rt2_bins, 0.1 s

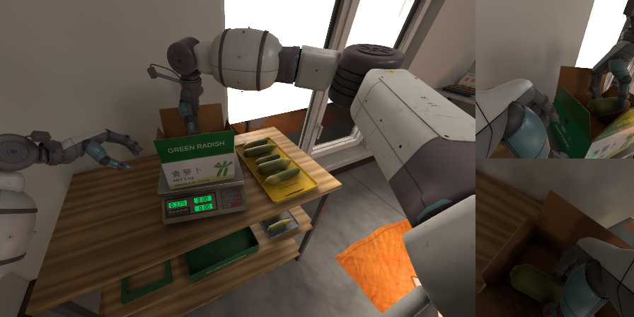R 731 -118 294, -52 9 -85, 83 -14 -53, 42, tips 21 32 153, 30 94 154, 6 94 154. L 729 89 271, -16 -70 -70, -94 33 -11, 57, tips 21 -19 153, 30 -96 155, 6 -96 154. Base. Head -24 39. Camera 160 -35 650, 71 -32 -63, -41 -91 0

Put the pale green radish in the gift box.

0 128 128 112 128 128 128 196 128 128 128 128 128 128 128 128 128 128 128 128 128 128 128 133 128 128 128 128 128 128 128 128 128 128 128 128 128 128
